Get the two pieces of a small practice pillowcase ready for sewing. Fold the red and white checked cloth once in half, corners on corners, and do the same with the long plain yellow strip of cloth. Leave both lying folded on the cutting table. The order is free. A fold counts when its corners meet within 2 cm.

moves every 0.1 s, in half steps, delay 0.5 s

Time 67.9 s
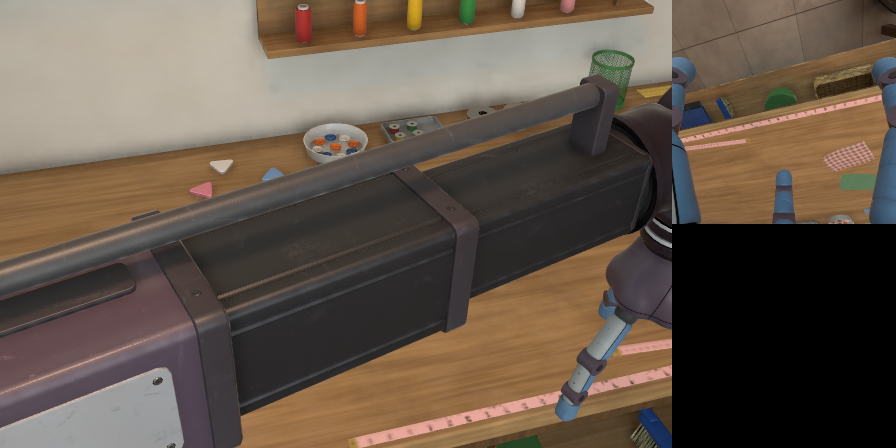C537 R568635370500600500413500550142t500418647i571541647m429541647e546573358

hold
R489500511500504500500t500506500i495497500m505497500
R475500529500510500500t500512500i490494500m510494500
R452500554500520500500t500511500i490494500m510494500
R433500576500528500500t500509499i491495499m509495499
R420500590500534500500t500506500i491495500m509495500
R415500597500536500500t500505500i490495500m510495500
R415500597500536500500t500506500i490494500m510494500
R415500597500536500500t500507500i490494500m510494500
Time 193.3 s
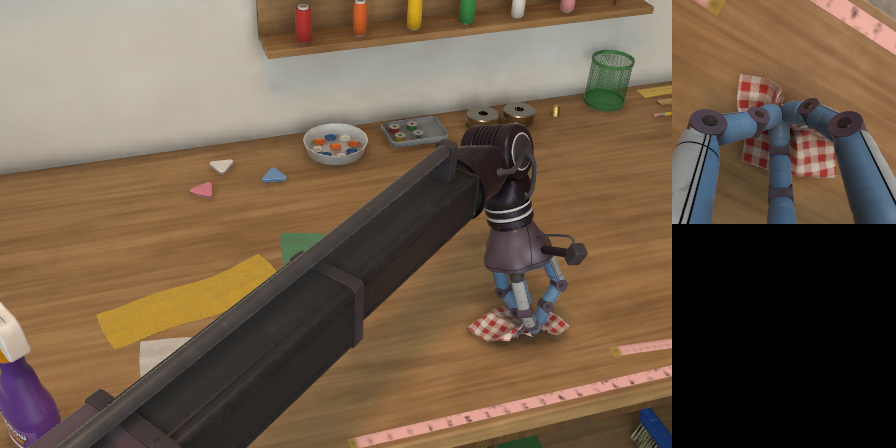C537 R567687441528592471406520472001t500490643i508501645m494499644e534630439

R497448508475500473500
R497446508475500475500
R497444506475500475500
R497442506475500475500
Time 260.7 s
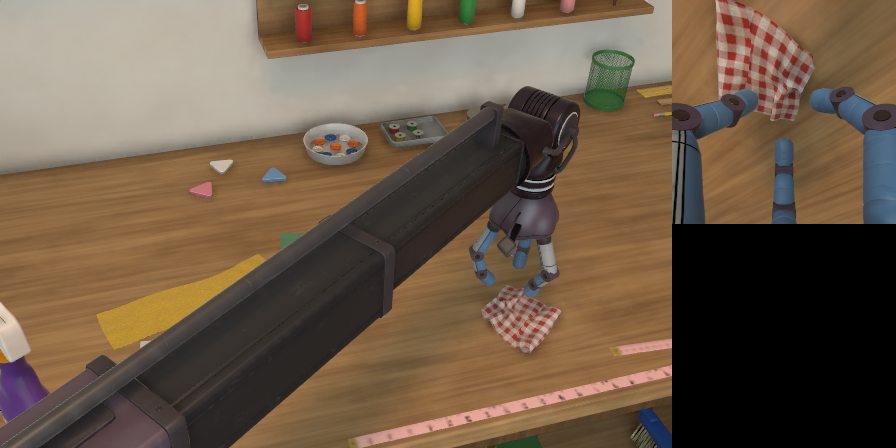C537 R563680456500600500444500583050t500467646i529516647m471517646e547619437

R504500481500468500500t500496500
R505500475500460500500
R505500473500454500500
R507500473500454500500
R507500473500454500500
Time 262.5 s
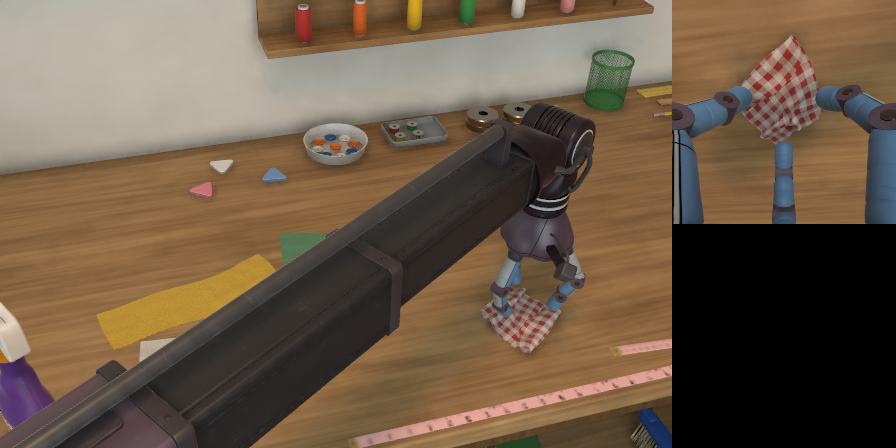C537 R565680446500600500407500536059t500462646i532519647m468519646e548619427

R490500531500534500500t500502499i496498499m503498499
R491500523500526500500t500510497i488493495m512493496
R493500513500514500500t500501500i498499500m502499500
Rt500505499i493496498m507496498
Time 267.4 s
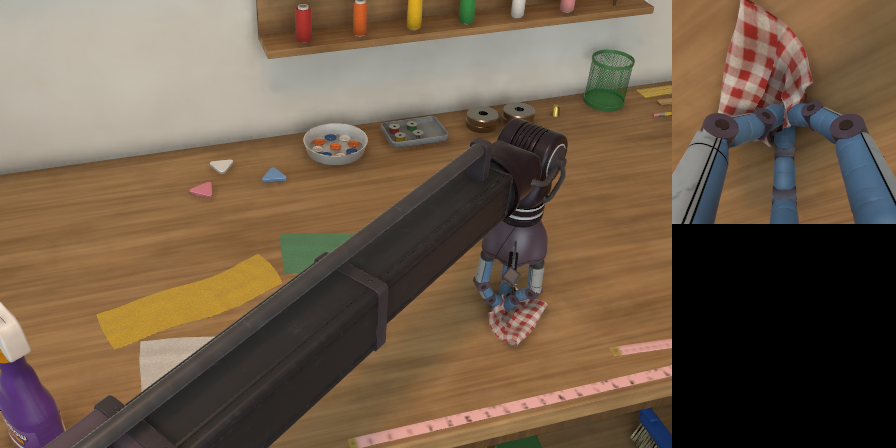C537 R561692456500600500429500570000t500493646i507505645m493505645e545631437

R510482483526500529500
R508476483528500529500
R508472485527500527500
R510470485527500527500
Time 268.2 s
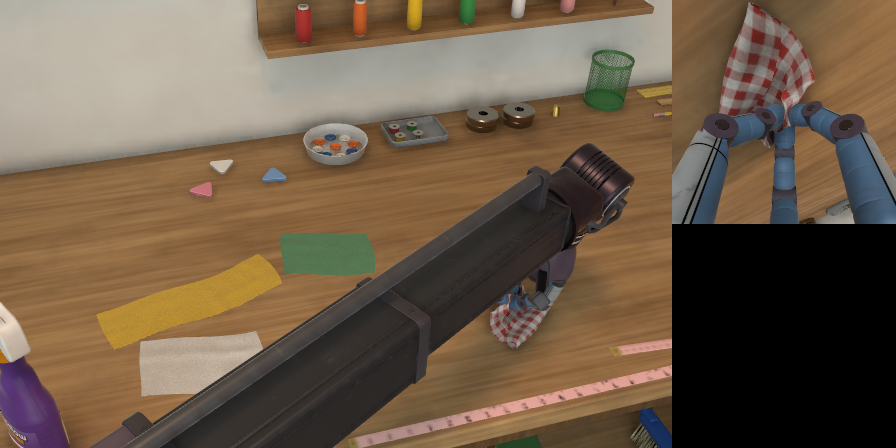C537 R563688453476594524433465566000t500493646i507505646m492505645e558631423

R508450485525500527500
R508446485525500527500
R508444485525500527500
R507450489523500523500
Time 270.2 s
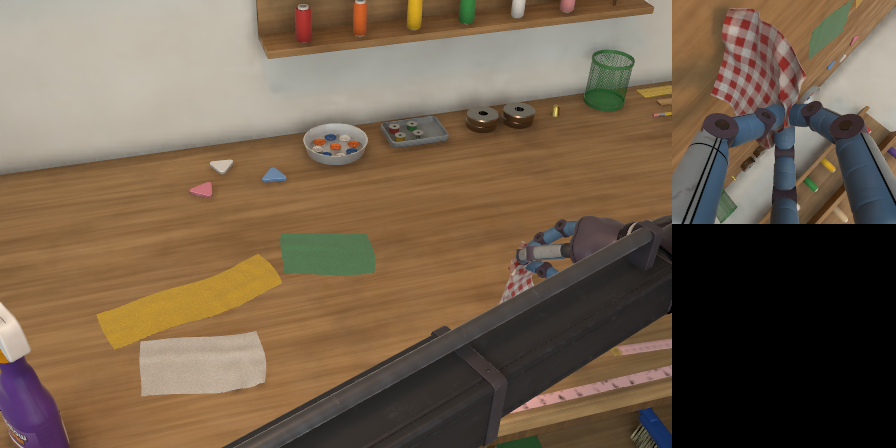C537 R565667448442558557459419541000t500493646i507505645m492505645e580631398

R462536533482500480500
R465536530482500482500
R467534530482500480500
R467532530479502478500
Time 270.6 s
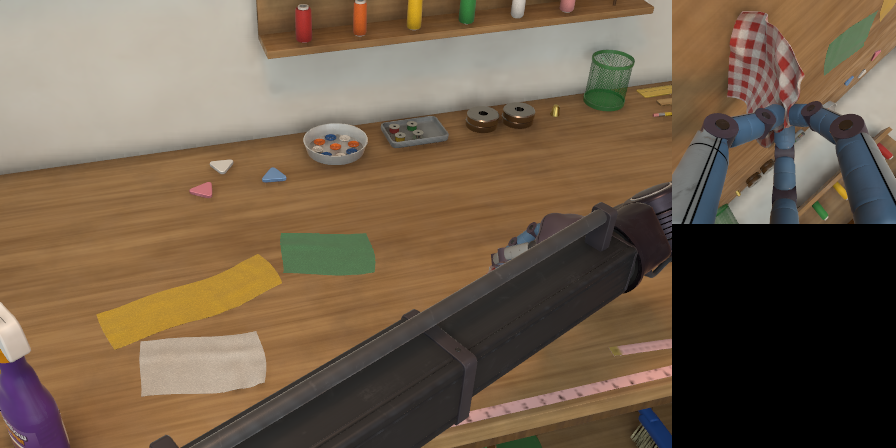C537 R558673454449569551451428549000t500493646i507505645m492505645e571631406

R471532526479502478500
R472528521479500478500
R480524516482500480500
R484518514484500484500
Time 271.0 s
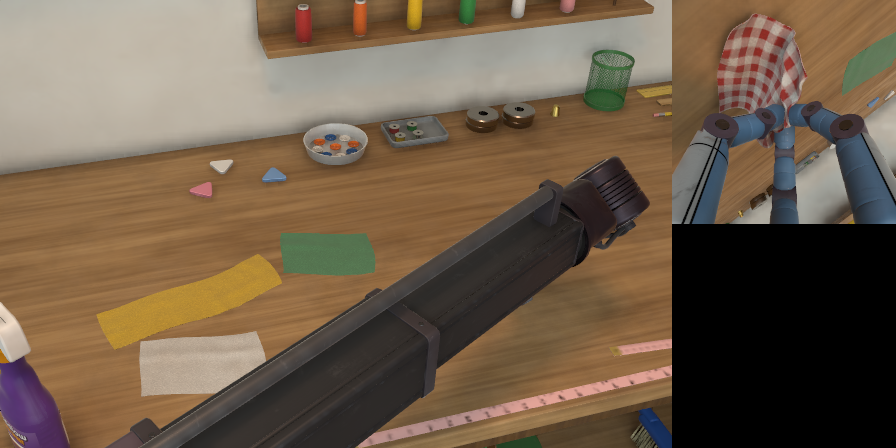C537 R551680460458581541443441557000t500493646i507505646m492505645e560631416

R489514509488500487500
R495510507493500491500
R496506502495500495500
hold
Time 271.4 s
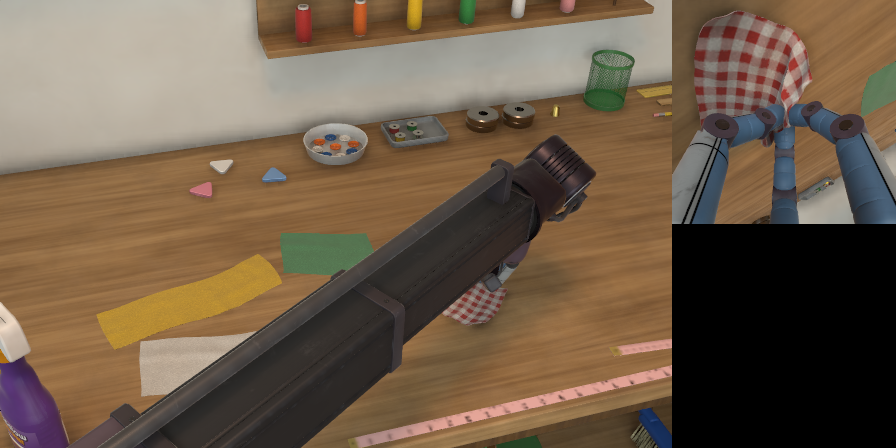C537 R546686464470591530436458564000t500493646i507505646m492505645e549631426

R500500500
hold
hold
R504504500496500496500
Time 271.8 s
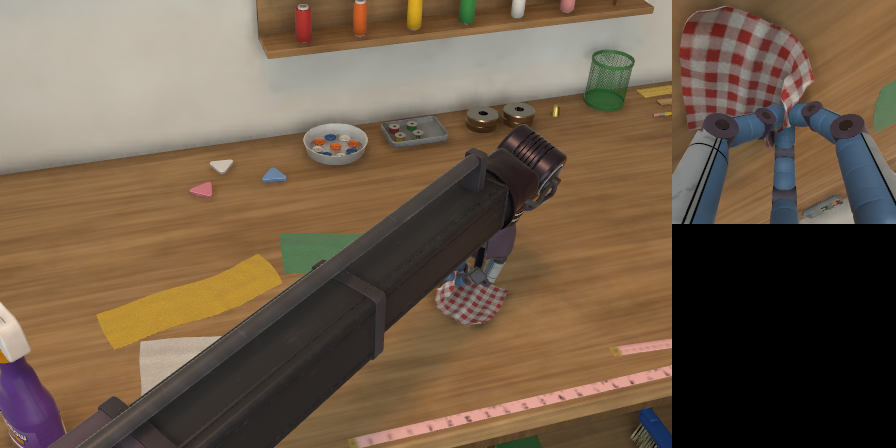C537 R545689466477594523433467567000t500493646i507505646m492505645e543631432

R508508497491500491500
R508510497486500486500
R510510497484500484500
R510510497482500482500
R508508497482500480500
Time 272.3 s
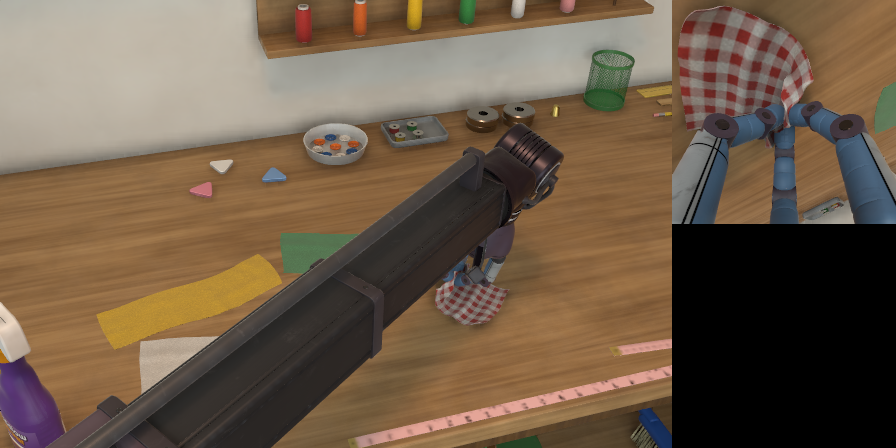C537 R545689466477595523433468567000t500493646i507505646m492505645e542631433

R504506500484500480500
R504504500484500482500
R504504500486500488500t500528479
R502504502489500491500
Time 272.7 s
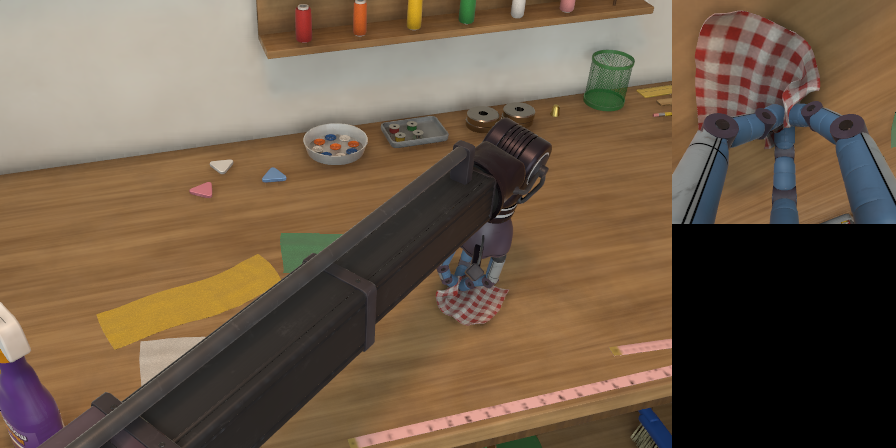C537 R547691465486598514431480569000t500494646i507505646m492505645e540631436

hold
hold
hold
hold
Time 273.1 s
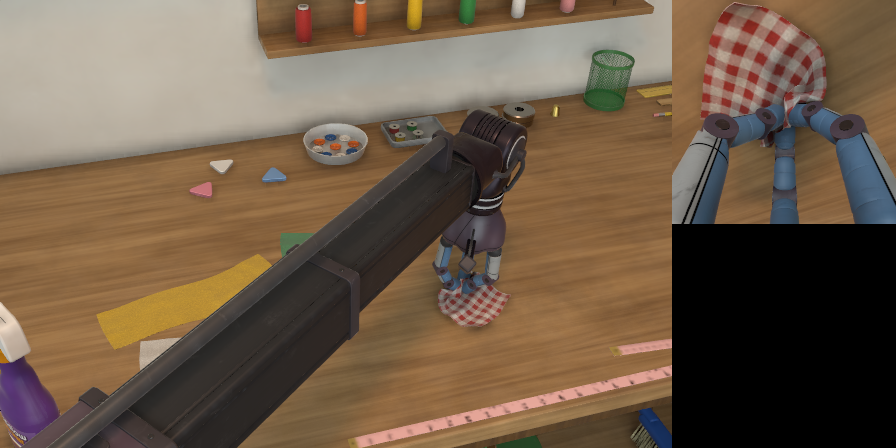C537 R547692465497600504429495570000t500494645i507506645m492505645e535630442

Rt500527480i468480469m532481470
Rt500513490i481487484m519488484
Rt500490499i504501498m496501498
Rt500477501i518509501m482509501
Rt500476502i521511502m480512503
R502498498t500478503i521512503m480512504
Rt500484502i516509502m485509502
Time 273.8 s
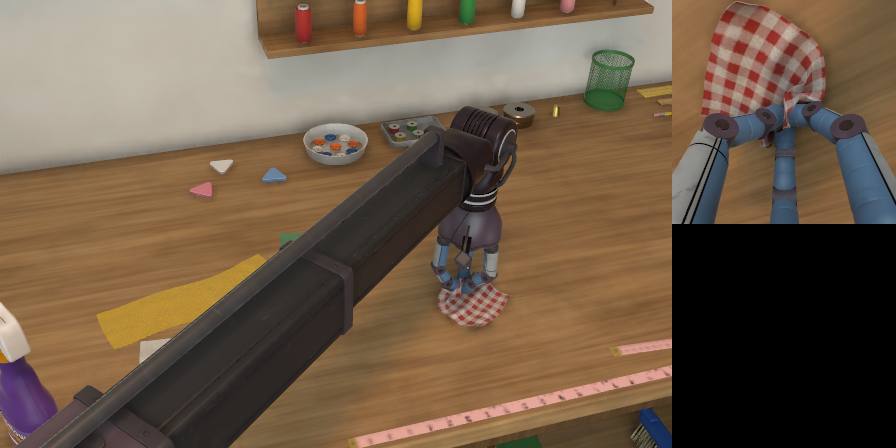C537 R547692465500600501429500570000t500494645i507505645m492505645e533631445

Rt500489502m488507502
Rt500499500i500500501m499500500
Rt500515496i482489494m518489494
Rt500527490i468481484m532481484
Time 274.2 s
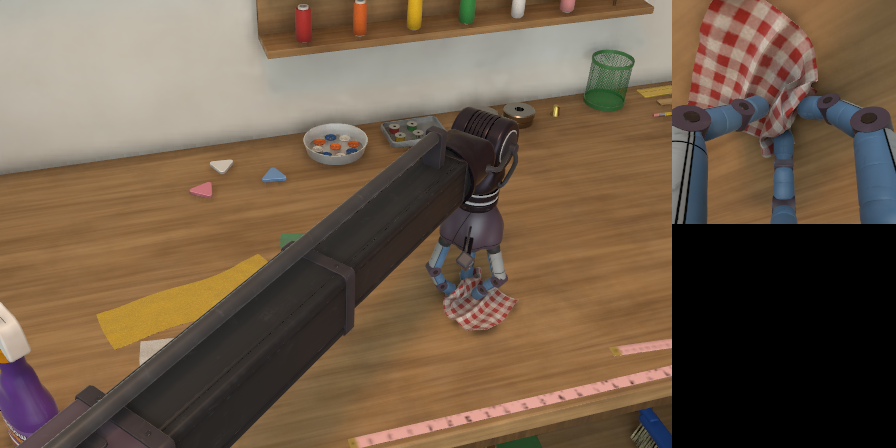C537 R548692464500600500429500570034t500474645i521512645m479512645e533631444

Rt500529487i466480479m534481479
R500498500t500517493i480489489m520489489
Rt500506500i493498500m507497500
Rt500501502i499501503m501500503
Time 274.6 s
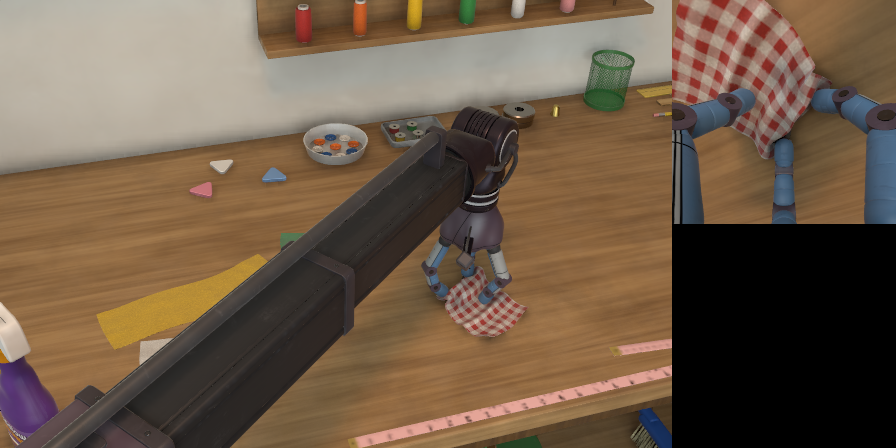C537 R548692464500600500429500570050t500466646i529516645m473516645e533631444

Rt500500502i501502504m499501504
Rt500502502i500501503m500501503
Rt500501503i500501503m500501503
hold
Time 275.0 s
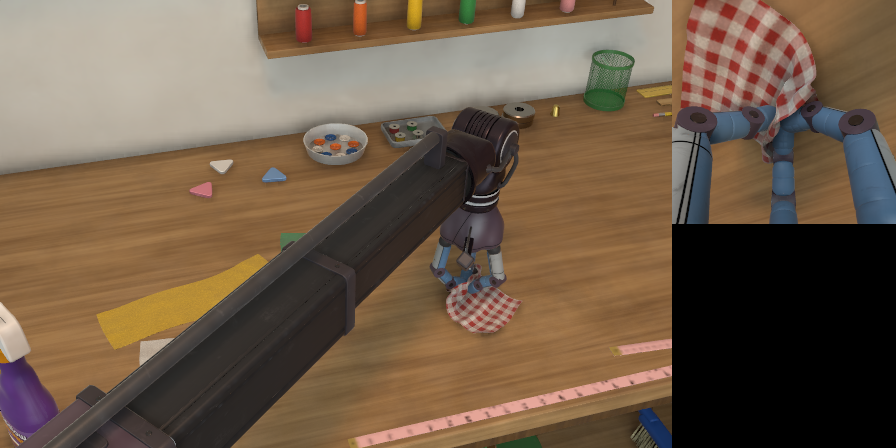C537 R548692464500600500429500570000t500488640i506502637m495502637e533631444

Rt500501501i499500501m501499501
Rt500499501i500500501m500500501
Ri501500501m499500501
Rt500498501m499500501
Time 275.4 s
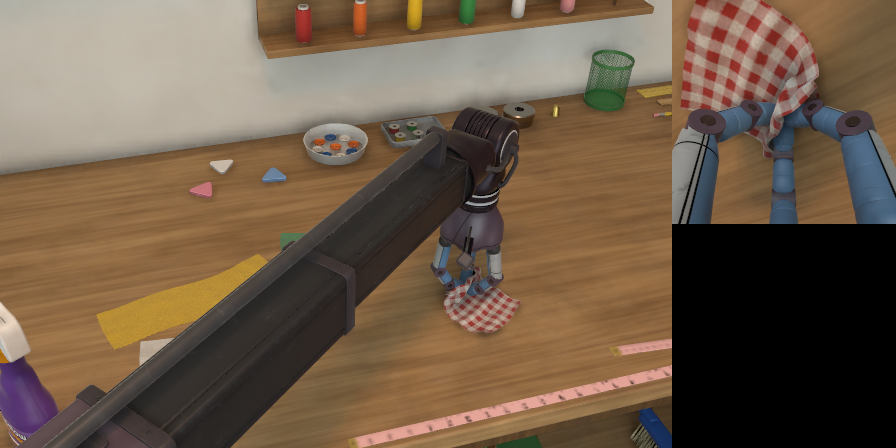C537 R548692465500600500429500570003t500488644i508504642m493504642e533631444

Rt500497502i502501501m498500501
hold
Rm498501501
hold
Ri502501501
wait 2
Rt500496502
R500500500
R500498500
R500496500
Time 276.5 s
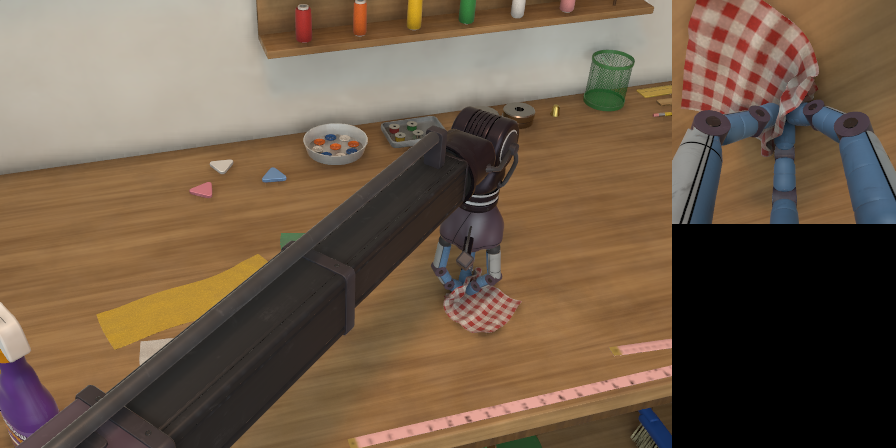C537 R548692465500600500429500570004t500490645i509505645m493505645e533631445

Ri502501501m498500501
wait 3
Rt500498500i502501501m497502501
Rt500490500i509505501m490506501
Rt500483501i515509501m484510501
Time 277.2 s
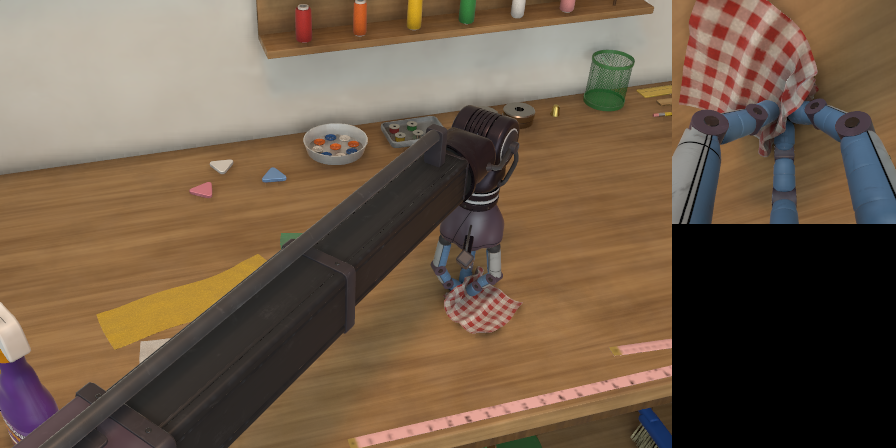C537 R548691465500600500429500570008t500486646i510506646m491505646e533630444

Rt500484500i515509500m484509500
Rt500489500i512507500
Rt500493500
Rt500498500i503501500
Rt500501500
hold
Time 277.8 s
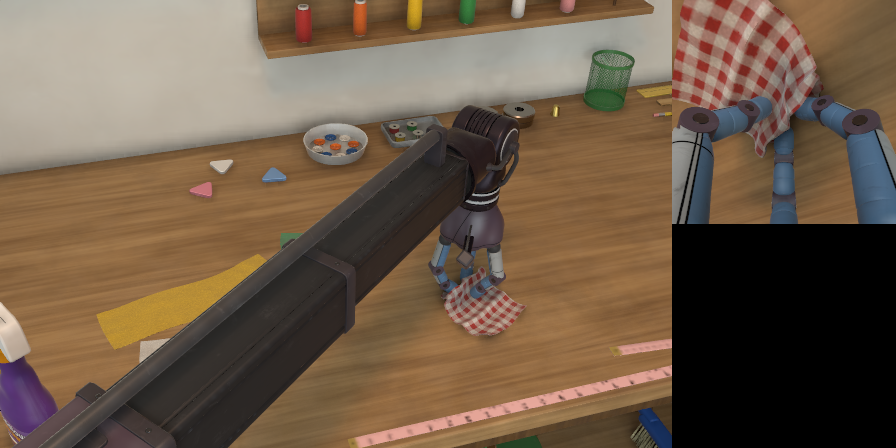C537 R548691465500600500429500570027t500477647i518511647m482510647e533630444

hold
hold
Ri499500500
hold
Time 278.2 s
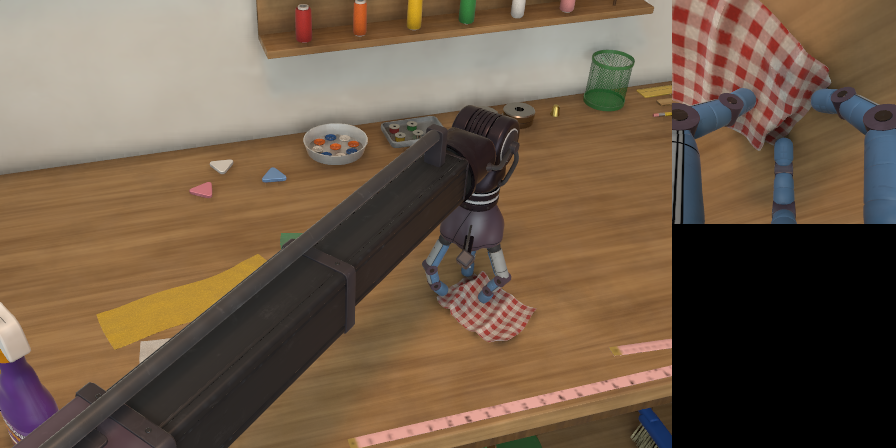C537 R548691465500600500429500570051t500466647i529517647m471516646e533630444

hold
R500498500
R500488500e500488498
R500472500e500472498
R500456500e500458498
R500452500e500452500
R500458500e500458500
R500476500e500476498
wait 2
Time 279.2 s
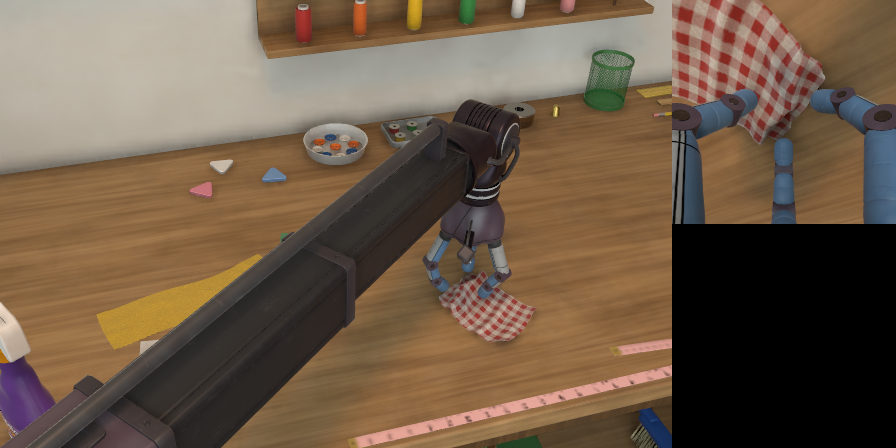C537 R548688465500600500429500570050t500467647i528517646m471516646e533628444

R507500493500488500500t500502500i499499500m501499500
R514500484500472498500t500505500i496497500m504498500
R525500471500452498500t500505500
R530500464500438498500t500505500i496498500m504498500
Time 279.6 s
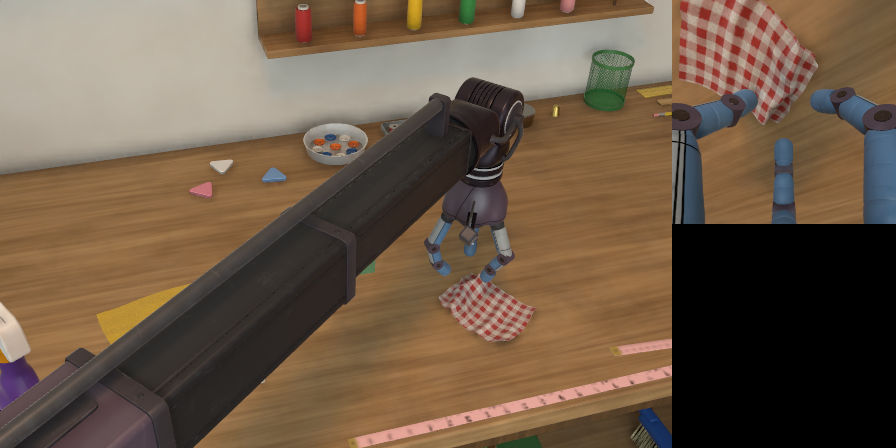C537 R548682464500600500429500570050t500467647i528517646m471516646e533620444

R534500460498430500500t500505500i496498500m504498500
R534500460498428500500i496498500m504498500
R535500458498430498500t500507498i491495497m509495497
R535500458498430498500t500501500i499499500m501499500
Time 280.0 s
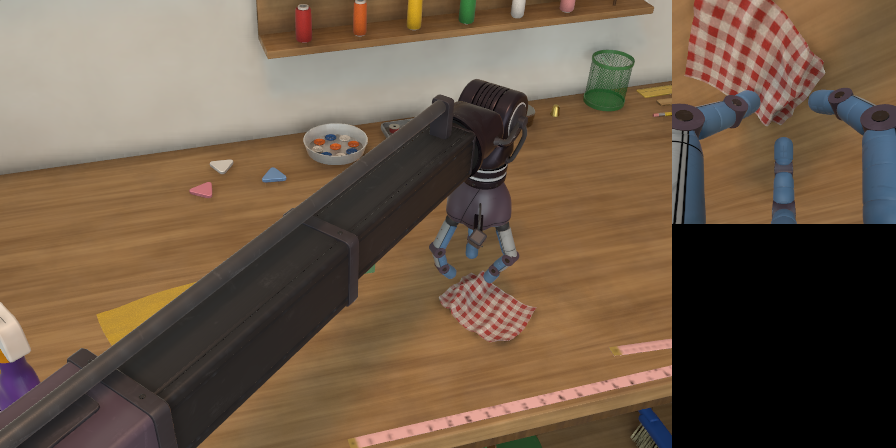C537 R549682463500600500422500562044t500470647i526515646m473515646e534620443

R534500460498428498500t500499501m500500501
R534500462498430498500t500497501
R528500466498440498500
R521500473498456500500
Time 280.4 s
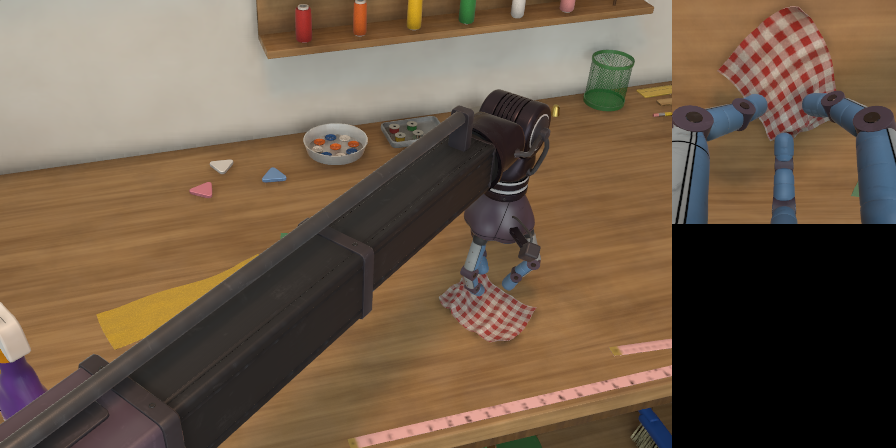C537 R556682455501600499403501522033t500476646i521513646m478513646e539620437

R512500484498474500500
hold
hold
hold
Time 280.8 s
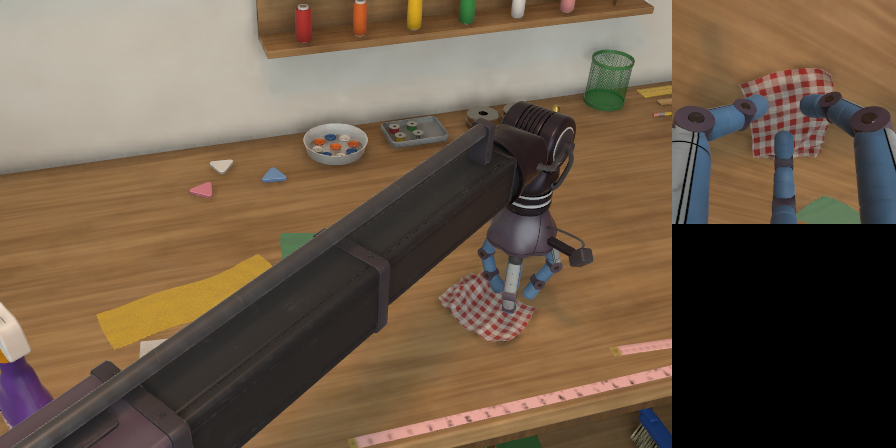C537 R562682447502600499403502477032t500476647i521512646m479512647e543620430

R496500502502504502500t500496500i504502500m496502500
R495500505502508504500
R493500505502508504500i503502500
R492500503502508504500
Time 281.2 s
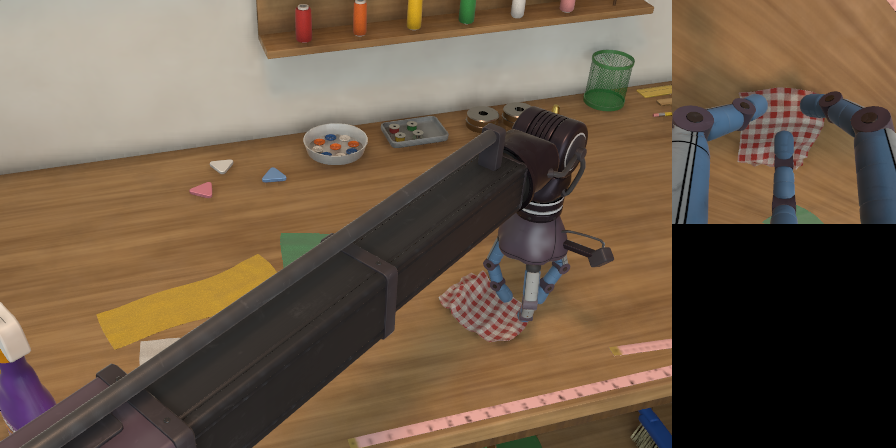C537 R564682445502600498408502462032t500476647i521512646m479512647e546620427

hold
hold
hold
hold
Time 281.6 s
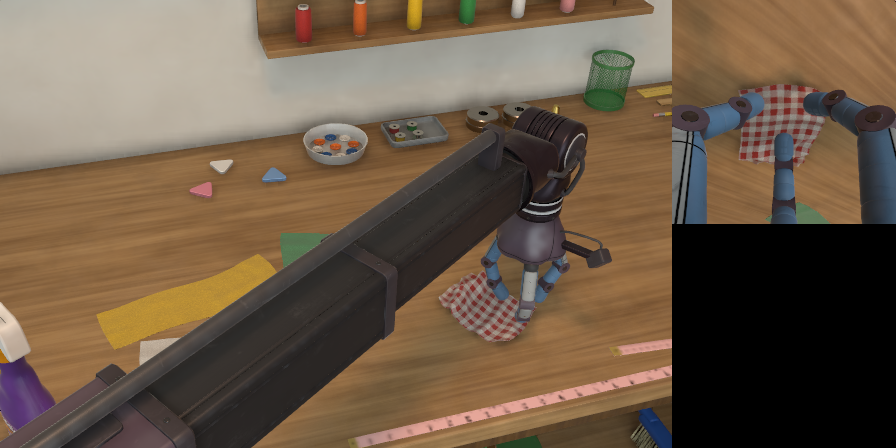C537 R563682445501600499406501465039t500472647i524513646m476513647e546620427

R500510500e500510502
R500526500e498526502
R500544502e498542502
R500550502e500550502
R500546500e500546500
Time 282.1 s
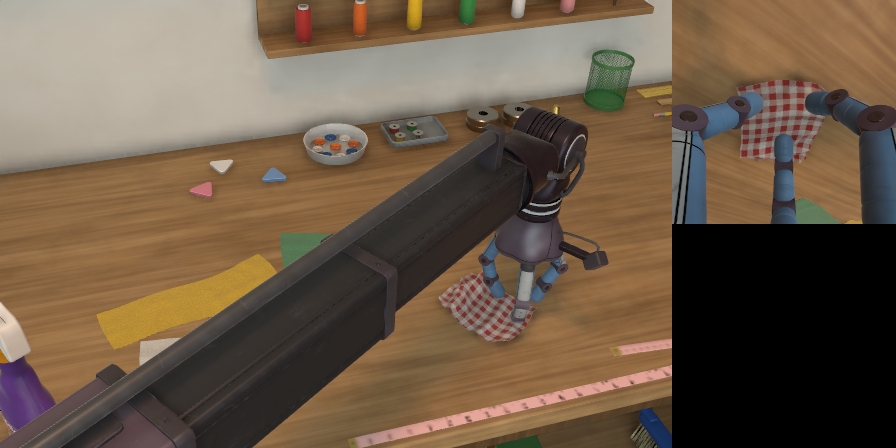C537 R562682446500600500406500467040t500472647i525514646m476514647e546620427

R500530500e500530500
hold
hold
Rm500501501
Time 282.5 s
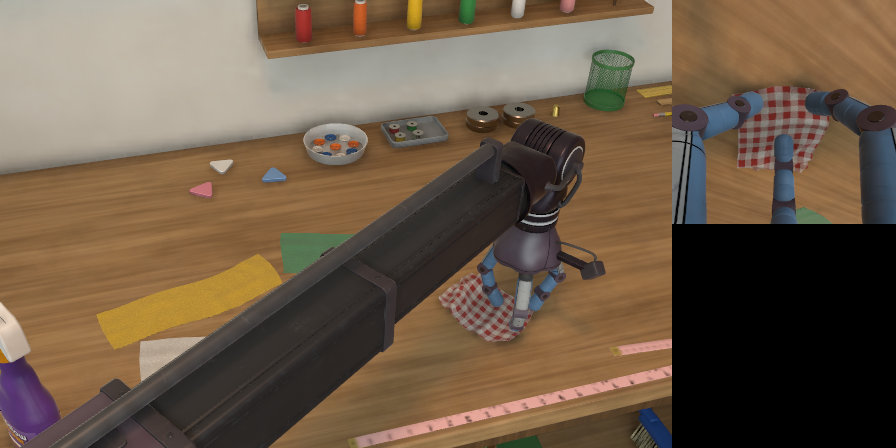C537 R562687446500600500406500467040t500472647i525514646m476514647e546624427

Ri500501501m500501501
Rt500499500m500502501
Ri501501501
Rt500504501i497499501m504499501
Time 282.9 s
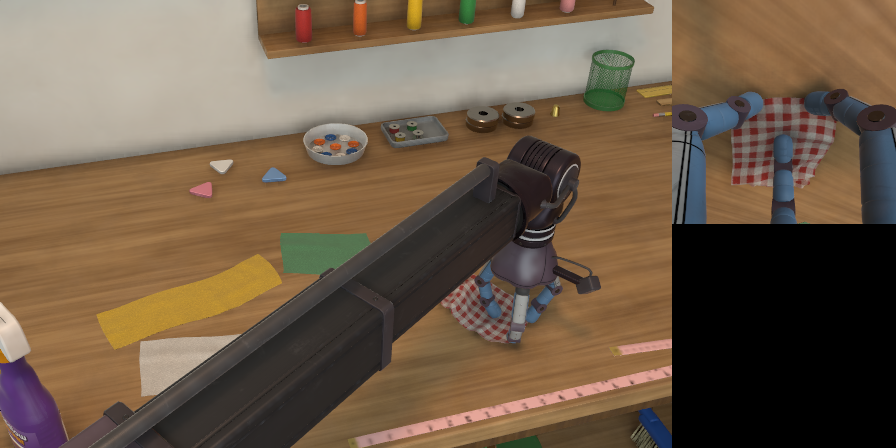C537 R562692446500600501406500467040t500472646i525514646m475513646e546631427

hold
Rt500504500
Rt500506499i496498500m504498500
Rm504498500
Rt500505500i497498500
Rt500504501i497499501m503499501
Ri498499501m502499501
R500502500t500504500i498498501m502498501
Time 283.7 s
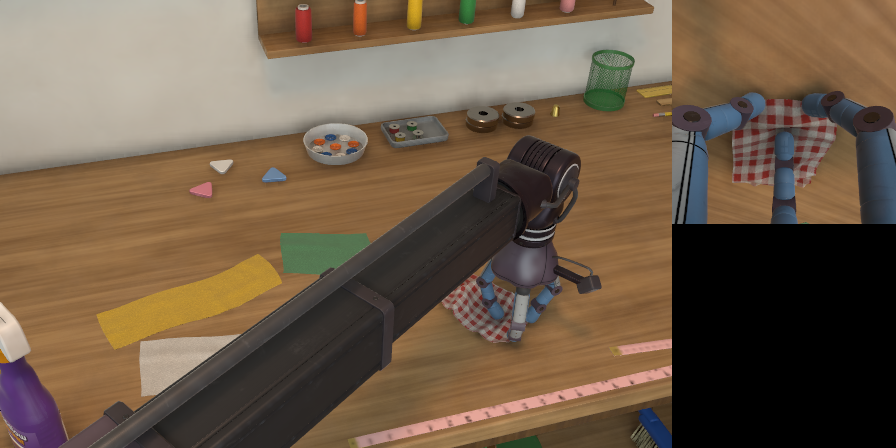C537 R562692446500600501406501467034t500474647i522513646m479512646e546630427

Rt500505500i497498501m503498501
Ri497498501m503498501
Rt500504501i497499501m503499501
Rt500504501i497498501m503499501
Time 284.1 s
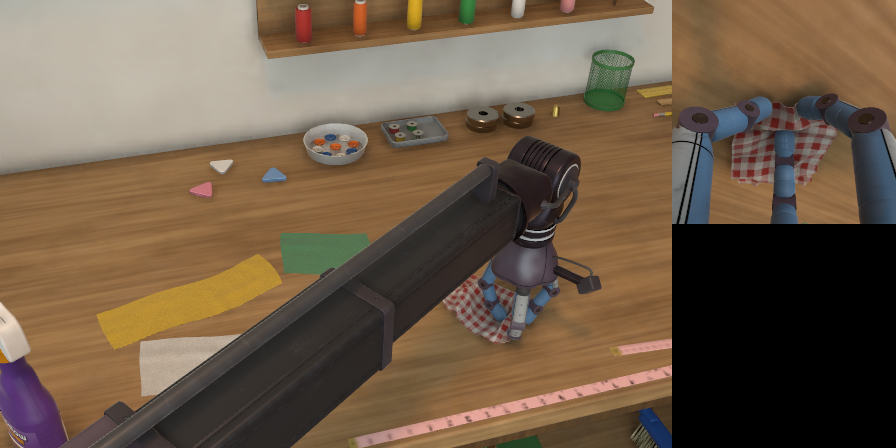C537 R562692446500600501406501467024t500480646i517510646m484510646e546631427

Rt500504501i497498501m503498501
Rt500505500i497498500m503498500
Rt500505500i497498500m503498500
Rt500505500i497498501m503498501
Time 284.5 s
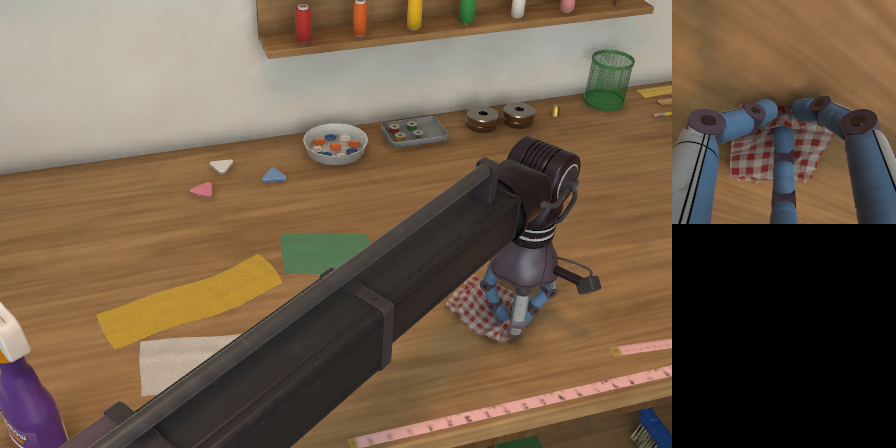C537 R562692445500600501406500467013t500485646i513507646m488507646e546630427

Rt500501500m499500500
Rt500507496i491495495m508495495
Rt500520488i477487483m523487483
Rt500529480i467481470m534481470
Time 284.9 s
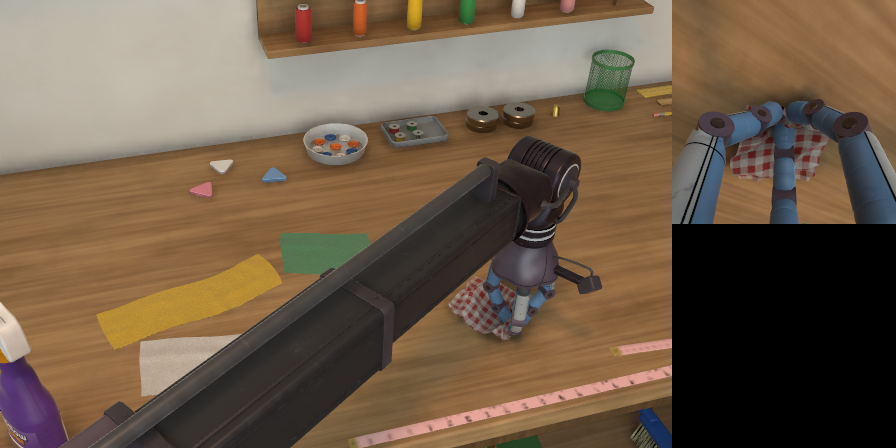C537 R563692446501600501406501467004t500490646i509505646m491505646e546630427

Rt500531478i465480467m535480467
hold
hold
R498500500
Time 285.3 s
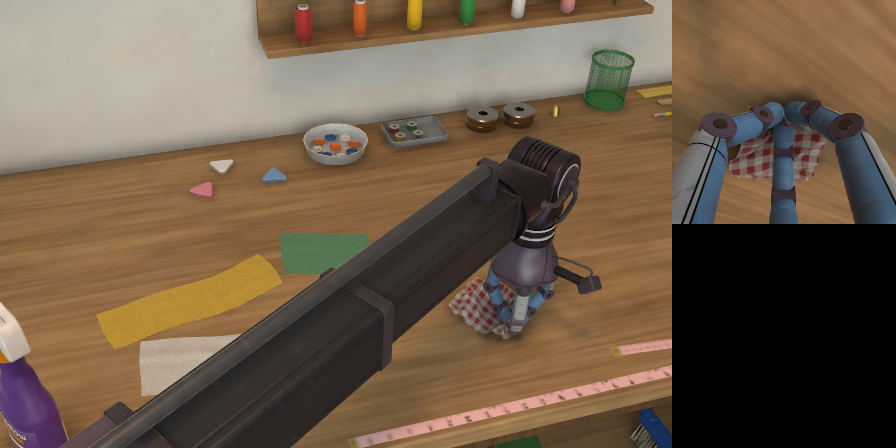C537 R563692445501600501406501467002t500491646i508504646m492504646e546630427

R498490500e500488500
R498474500e500472502
R498454500e500458502
R500440500e500450502
R500436502e500448502
R500438500e500448502
R500448500e500448500
R500464500e500466500
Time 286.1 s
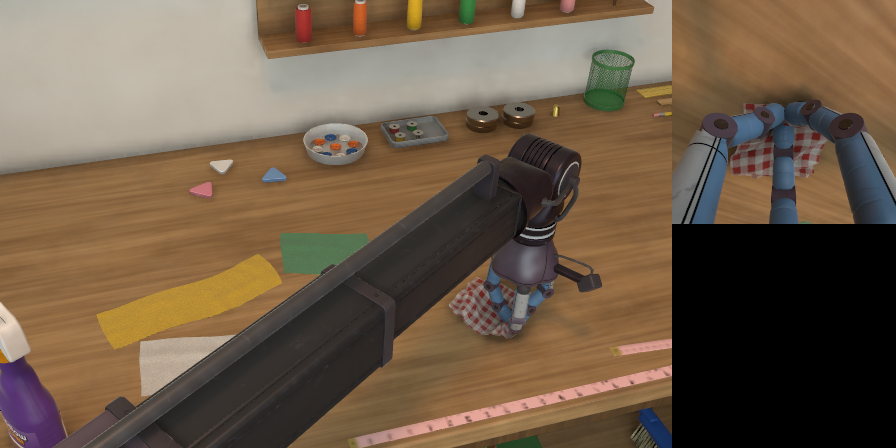C537 R562690446500600500406500467001t500492646i508504646m492504645e545629427

hold
hold
R500502500
hold
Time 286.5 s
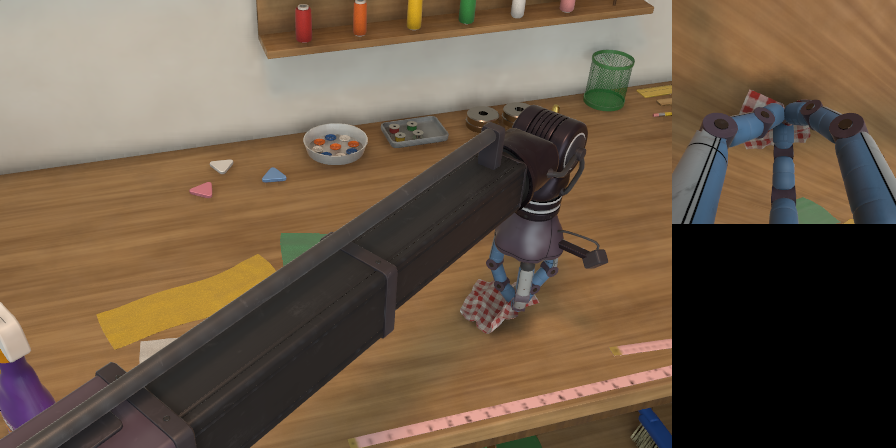C537 R562680446500600500406500467001t500492646i508504646m492504645e546619427

hold
hold
R498498500486500484500
R498494502474500469500
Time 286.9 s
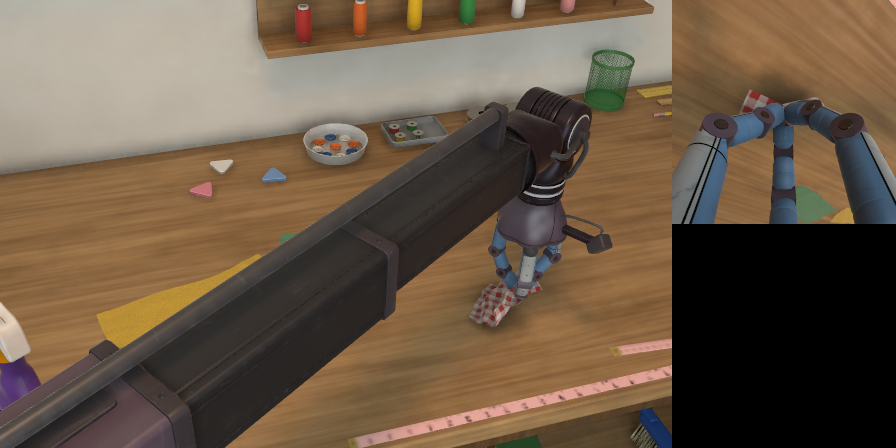C537 R562676446500600500406500467001t500492646i508504646m492504645e546614427

R495484505465500458500
R495472505463502456500
R496462504463500456500
R496456504467500460500
R495456505472500465500
R493460505477500473500
